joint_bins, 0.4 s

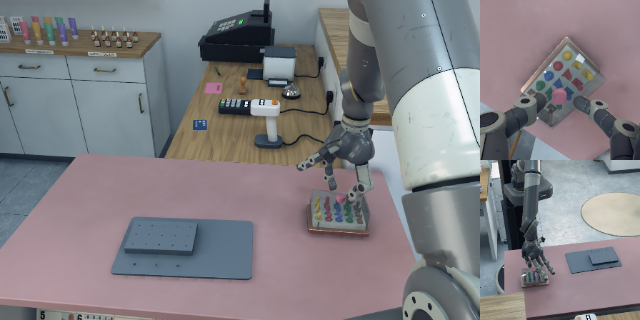R joints 5 46 -19 96 8 49 -67, 613 -186 111, 0 0 -100, 94 34 0, 37, tips 0 -31 175, 30 121 161, 0 29 178, -30 123 159. Torso joints 828. Base. Camera -74 253 697, 81 -21 -55, -24 -97 1

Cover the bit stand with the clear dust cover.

125 109 123 127 113 151 127 62 128 128 128 128 128 128 128 128 128 128 129 127 128 128 128 128
